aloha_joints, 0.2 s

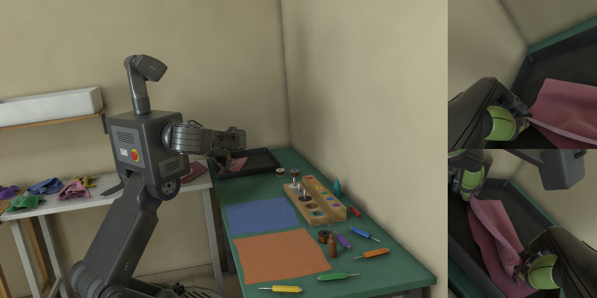R joints 72 -9 -99 81 -154 99 -68, 489 115 36, 24 -5 -97, 92 -32 24, 0, tips 17 46 123, 25 53 127, 3 45 124, -13 48 122, -28 50 110. L joints 72 50 -93 88 -148 30 -114, 625 228 31, 27 -15 -95, -95 13 -29, 0, tips 12 -45 124, 21 -51 126, 2 -50 125, -13 -49 122, -28 -50 109. Torso joints 350. Base. Camera -694 -1220 663, 64 71 -29, 71 -69 -12
[1.255, 0.868, -1.628, 1.534, -2.584, 0.516, -1.995, 0.00, 0.012, -0.045, 0.124, 0.021, -0.051, 0.126, 0.002, -0.050, 0.125, -0.013, -0.049, 0.122, -0.028, -0.050, 0.109, 1.265, -0.164, -1.736, 1.409, -2.691, 1.736, -1.186, 0.00, 0.017, 0.046, 0.123, 0.025, 0.053, 0.127, 0.003, 0.045, 0.124, -0.013, 0.048, 0.122, -0.028, 0.050, 0.110, 0.350, 0.000, 0.000, 0.000]

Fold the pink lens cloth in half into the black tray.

[1.259, 0.869, -1.630, 1.535, -2.579, 0.517, -1.998, 0.21, 0.015, -0.025, 0.125, 0.021, -0.069, 0.126, 0.003, -0.069, 0.126, -0.013, -0.071, 0.122, -0.028, -0.072, 0.109, 1.267, -0.162, -1.733, 1.416, -2.689, 1.741, -1.186, 0.20, 0.015, 0.025, 0.124, 0.022, 0.069, 0.126, 0.003, 0.070, 0.126, -0.014, 0.068, 0.122, -0.028, 0.071, 0.110, 0.350, 0.000, 0.000, 0.000]
